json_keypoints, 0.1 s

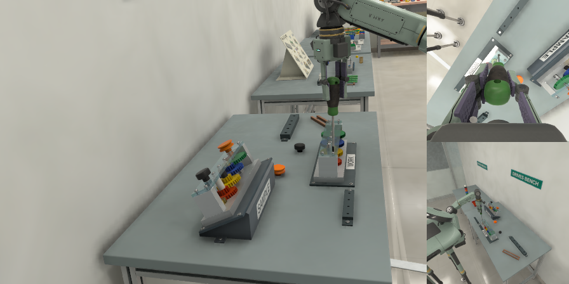R 641 144 274, 0 0 -100, 92 39 0, 33. Base. Camera 915 1337 568, 5 -95 -32, -99 -2 -11
{"arm": {"points": [641.2, 143.7, 393.7, 616.4, 133.5, 273.8, 665.0, 153.8, 273.6]}, "base": [0.0, 0.0, 0.000]}

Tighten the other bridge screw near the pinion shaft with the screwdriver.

{"arm": {"points": [640.9, 140.8, 393.7, 633.3, 133.9, 273.7, 646.8, 149.1, 273.7]}}
